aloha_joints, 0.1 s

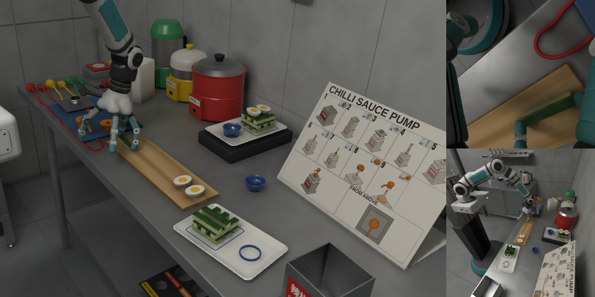R joints -22 60 85 12 50 23, 528 237 51, -30 5 -95, 94 -17 -31, 141, tips 0 -77 147, 111 -36 131, 47 64 147, -47 64 147, -112 -36 130. Torso joints 815. Camera -75 -787 672, 64 60 -48, 70 -71 5
[-0.389, 1.051, 1.491, 0.213, 0.877, 0.407, 0.89, 0.000, -0.077, 0.147, 0.111, -0.036, 0.131, 0.047, 0.064, 0.147, -0.047, 0.064, 0.147, -0.112, -0.036, 0.130, 0.815]

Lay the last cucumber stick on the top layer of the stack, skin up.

[-0.389, 1.050, 1.492, 0.213, 0.876, 0.407, 0.90, 0.000, -0.080, 0.148, 0.110, -0.036, 0.132, 0.046, 0.063, 0.148, -0.046, 0.063, 0.148, -0.110, -0.036, 0.132, 0.815]
